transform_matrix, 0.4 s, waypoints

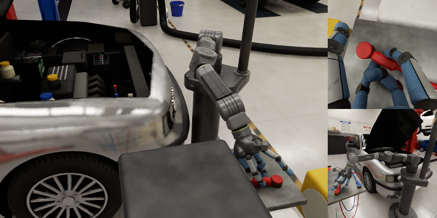R 653 501 843, 19 60 -78, 27 -79 -55, 50, tips 0 -86 147, 17 0 151, 0 -21 94, -22 -2 151. Camera 1378 612 1537, -70 -47 -54, -55 84 -1
matrix: 0.945 0.265 0.191 0.653 0.100 -0.792 0.602 0.501 0.311 -0.550 -0.775 0.843; gripper: 0.050; thumb: 0.000 -0.086 0.147; index: 0.017 0.000 0.151; middle: 0.000 -0.021 0.094; ring: -0.022 -0.002 0.151

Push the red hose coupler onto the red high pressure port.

matrix: 0.907 0.420 0.043 0.622 0.326 -0.762 0.560 0.479 0.268 -0.494 -0.827 0.840; gripper: 0.049; index: 0.003 0.000 0.144; middle: 0.000 -0.020 0.094; ring: -0.015 0.000 0.149
